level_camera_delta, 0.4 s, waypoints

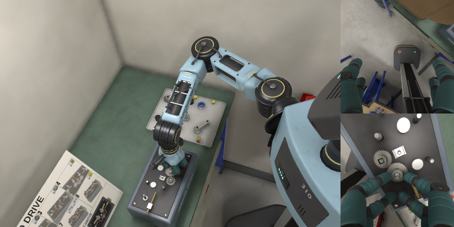R -86 984 461, 0 100 -1, -70 0 71, 20, tips 19 -18 131, 19 18 131, -19 9 128, -19 -10 128. L 28 761 54, 0 100 0, -26 0 97, 112, tips 19 66 131, 19 -66 131, -19 -66 131, -19 66 131. Base. Camera 1978, -8 82 57, 100 10 0

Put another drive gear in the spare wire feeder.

R490470590504483496501t500500500i500500500m500508502r500492502 L501500500500500500500 B500500501
